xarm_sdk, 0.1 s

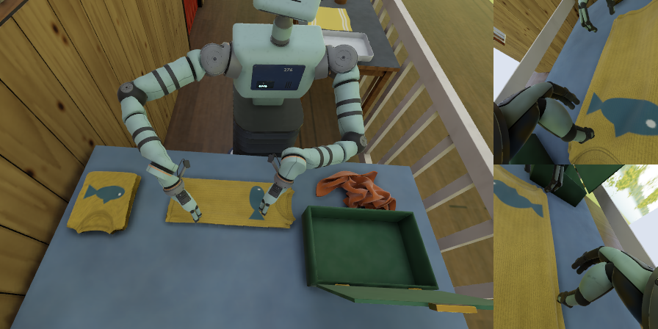R 540 -313 882, -1 -1 -100, 78 62 -2, 47, tips 12 9 105, 18 69 105, 3 69 105. L 522 -46 882, -2 2 -100, -80 60 3, 48, tips 13 -9 104, 18 -69 106, 3 -70 105. Base. Camera 863 -180 1697, -53 7 -85, 5 100 5
right.set_servo_cartesian([540.2, -313.4, 881.5, -178.9, 0.2, 128.3])
right.set_gripper_position(500)
right.move_thumb(12.4, 9.3, 104.7)
right.move_index(18.1, 69.4, 105.4)
right.move_middle(3.3, 69.4, 105.4)
left.set_servo_cartesian([522.3, -45.6, 881.6, 178.3, 0.2, -126.9])
left.set_gripper_position(503)
left.move_thumb(12.7, -9.1, 104.5)
left.move_index(17.9, -69.3, 105.5)
left.move_middle(3.5, -69.6, 105.2)
base.move(0.0, 0.0, 0.0)

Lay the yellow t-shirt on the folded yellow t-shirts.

right.set_servo_cartesian([539.0, -293.8, 881.7, -179.4, -0.1, 135.8])
right.set_gripper_position(504)
right.move_thumb(12.5, 9.4, 104.6)
right.move_index(18.1, 69.6, 105.4)
right.move_middle(3.3, 69.6, 105.5)
left.set_servo_cartesian([506.1, -62.1, 881.8, 178.9, 0.0, -132.2])
left.set_gripper_position(507)
left.move_thumb(12.5, -9.6, 104.4)
left.move_index(17.9, -69.5, 105.5)
left.move_middle(3.5, -69.2, 105.3)
